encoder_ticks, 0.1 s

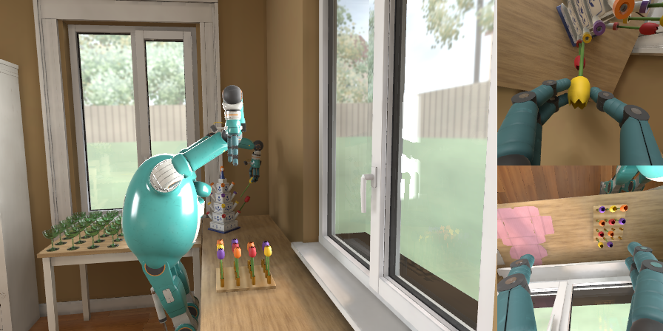R joints 127 9 78 101 55 116 -7, 288 -418 557, 0 0 -100, 0 100 0, 126, tips 0 -75 146, 12 74 147, -12 74 147. L joints 118 78 -124 70 -70 88 112, 465 533 342, -15 22 -97, -28 93 25, 23, tips 0 21 145, 12 -20 146, -12 -19 146. Torso joints 487. Base. Camera 217 -1606 656, 10 99 -10, 99 -11 -2
3495,2149,2931,3194,2670,3368,1968,126,0,-75,146,12,74,147,-12,74,147,3391,2938,637,2839,1255,3047,3320,23,0,21,145,12,-20,146,-12,-19,146,487,0,0,2048

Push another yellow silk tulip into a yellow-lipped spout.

3501,2151,2928,3195,2667,3368,1965,126,0,-75,146,12,74,147,-12,74,147,3377,2959,656,2836,1215,3042,3382,8,0,8,140,12,-7,141,-12,-10,143,485,0,0,2048
